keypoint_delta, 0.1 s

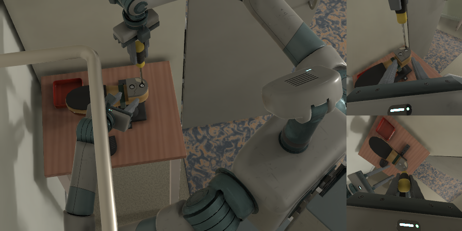R -95 1230 858, 0 100 0, 78 0 63, 31. L -138 1368 784, 30 60 74, 93 0 -38, 50. Base. Camera 1586, 1 88 47, 100 -1 0

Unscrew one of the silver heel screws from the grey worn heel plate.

R500502500525501520477500480 L500500500 B500500500
